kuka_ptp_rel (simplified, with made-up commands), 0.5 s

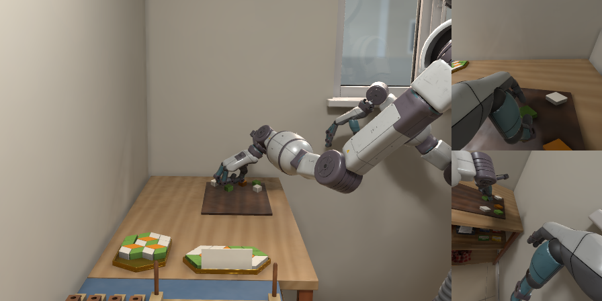R joints 15 26 6 133 25 -98 13, 528 -315 1004, 0 -1 -100, 100 0 0, 119, tips 21 -14 152, 30 130 154, 6 130 155. L joints 51 2 -37 66 -14 -82 103, 873 36 853, 34 -18 -92, -45 -89 1, 19, tips 25 -31 133, 26 -86 135, 9 -55 93. Torso joints 553. Base. Camera -196 1636 1384, 55 -81 -20, -83 -56 1

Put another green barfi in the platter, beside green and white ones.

L: PTP_REL {A1 -0.27, A2 -0.11, A3 -0.04, A4 -0.89, A5 -0.17, A6 1.10, A7 0.19}
L: GRIP(11.2)
L: SET_thumb({thumb_x -1.0, thumb_y -4.9, thumb_z 0.0})
L: SET_index({index_x 0.7, index_y 5.8, index_z 0.1})
